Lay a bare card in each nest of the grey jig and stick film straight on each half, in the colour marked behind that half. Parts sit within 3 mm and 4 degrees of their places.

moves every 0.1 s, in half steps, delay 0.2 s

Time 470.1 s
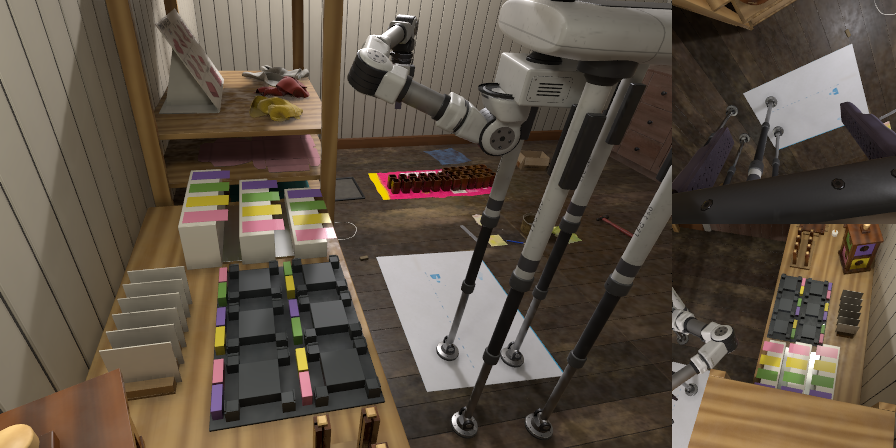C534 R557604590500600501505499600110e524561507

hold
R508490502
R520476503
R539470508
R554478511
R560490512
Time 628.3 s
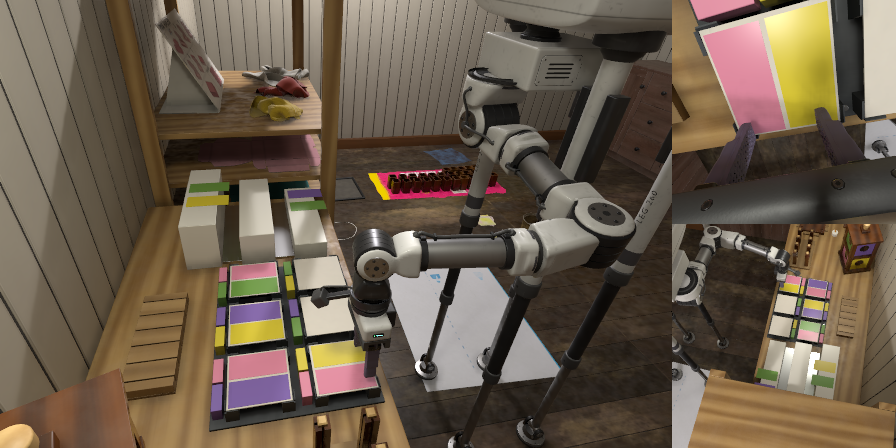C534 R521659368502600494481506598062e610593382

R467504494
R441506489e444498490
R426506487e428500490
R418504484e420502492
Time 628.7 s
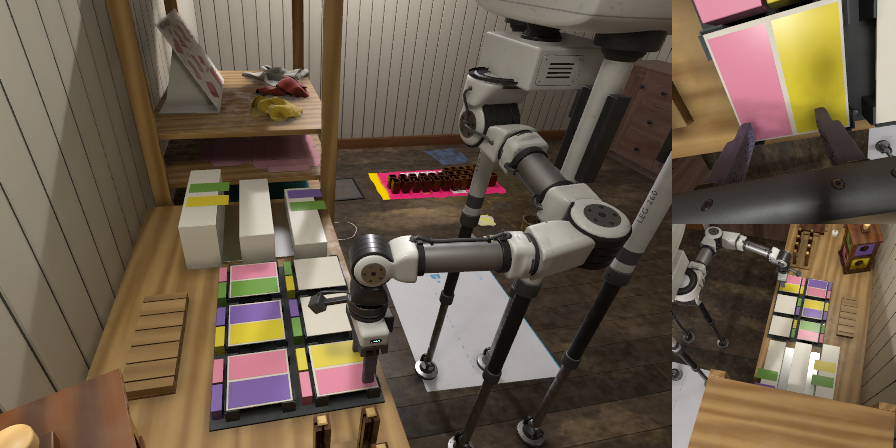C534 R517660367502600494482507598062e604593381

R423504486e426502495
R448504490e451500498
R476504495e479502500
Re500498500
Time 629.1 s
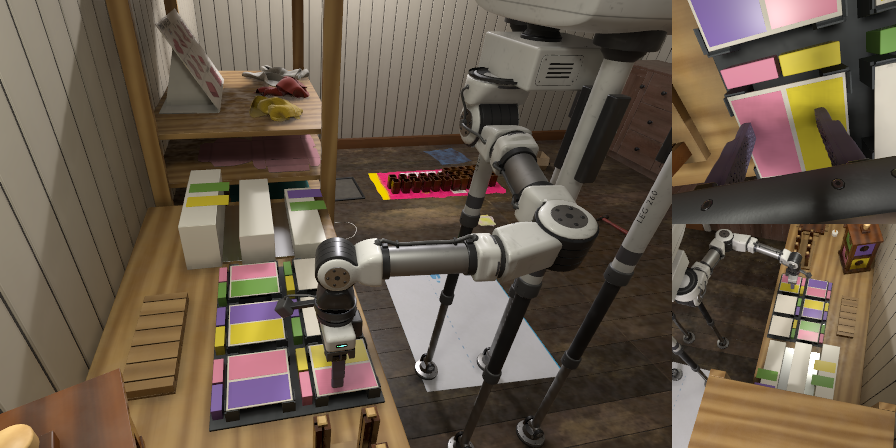C534 R504660365503600494482507598062e592593380

hold
hold
hold
R498482508
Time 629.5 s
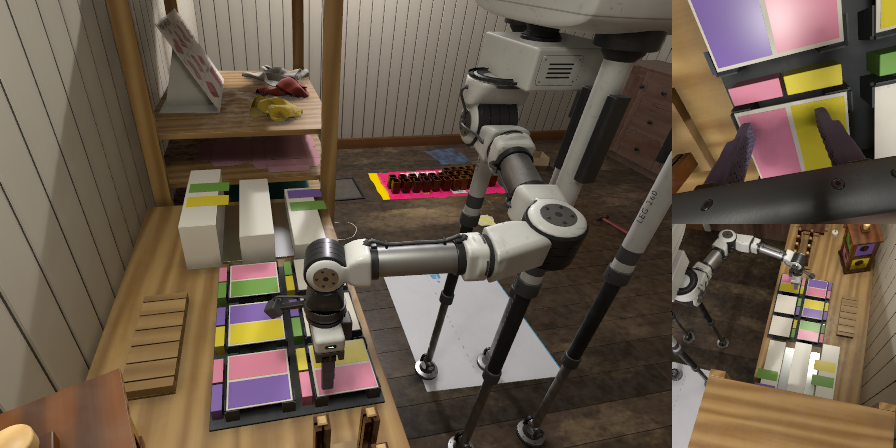C534 R502661364502600494482507598062e590592380

R498460522
R499444547501500502500
R500444569
R498458591503500501500e503484498
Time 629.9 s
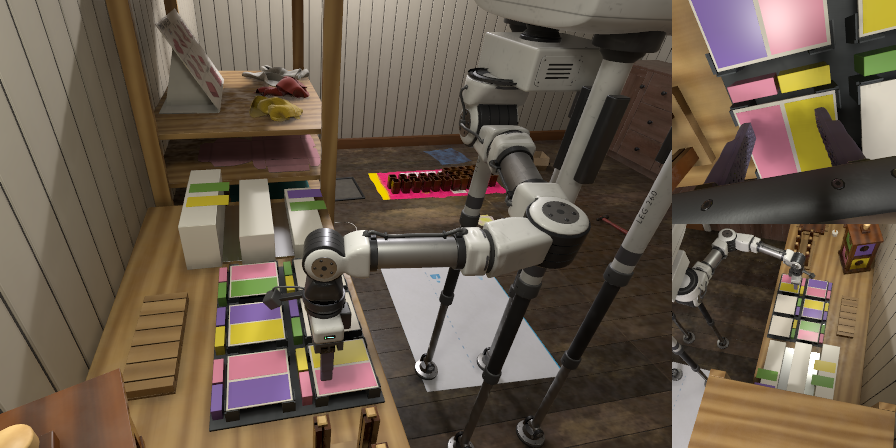C534 R501654369502600493481507598062e590590379

R498478607e493494499
R496492615e488500500
R497498617502500499500e478508501
R497500617503500498500e473510501
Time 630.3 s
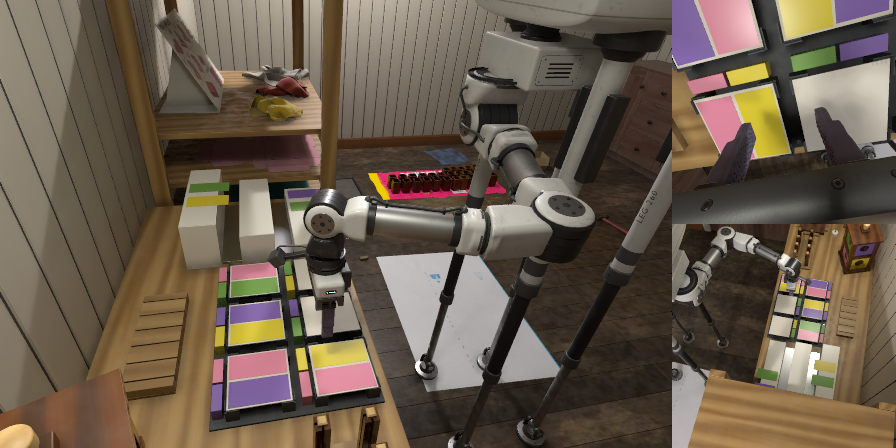C534 R501648386501600494481506598062e591588379

R497502617504500500500e465514503
R497502617e459514505
R497504614e453514506
R496504615503500501500e446516510
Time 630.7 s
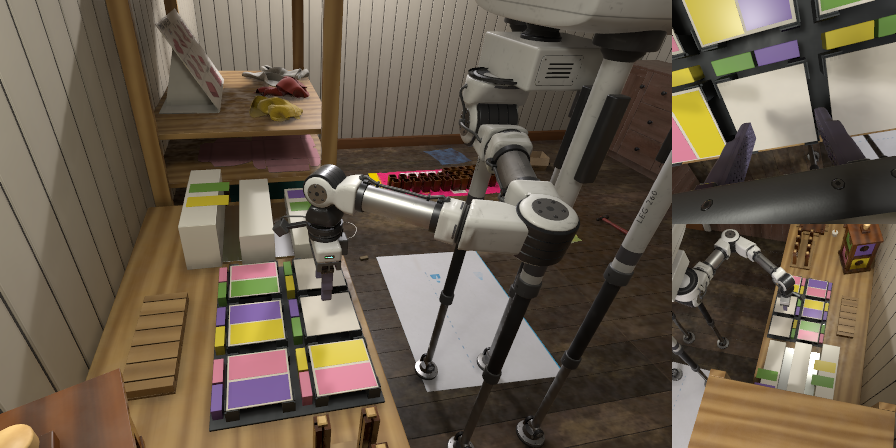C534 R500648409501600495481505598062e585590379

R497506617e438514512
R497506617
R497508617502500499500
R496506615504500500500
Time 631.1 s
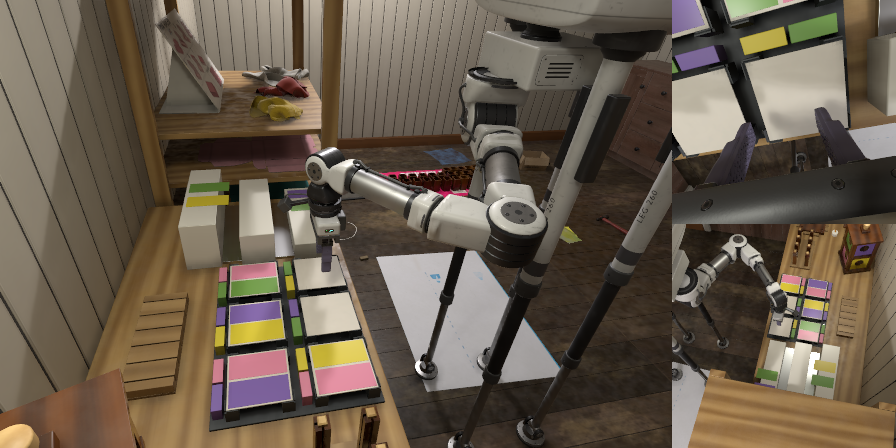C534 R499649432500600496481504598062e575593381

R496506615
R496504615e415514536
R496506615e408510545
R496506615503500501500e410514553
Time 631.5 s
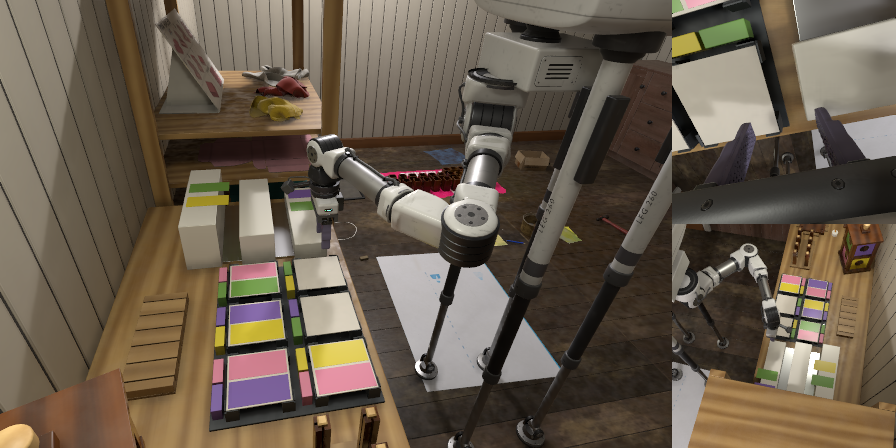C534 R499650457500600498481502598062e555598388

R497506617e411518559
R496506615e413516565
R496506615e415518573
R495506610503500501500e423516575
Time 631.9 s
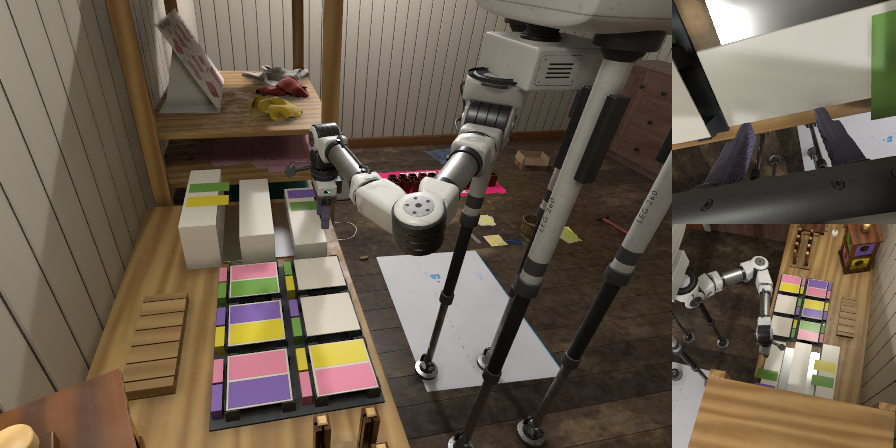C534 R498651480500600498481502598062e536600400

R496506603e433512572
R499508583e448506559
R500506562e465510547
R500504532502500499500e483504523
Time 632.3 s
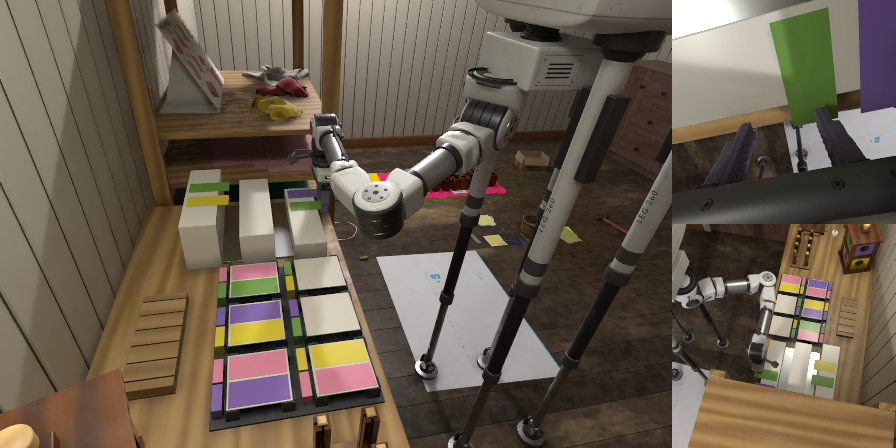C534 R497653501500600499481501598062e522603414

Re497506506
R498500501
hold
hold
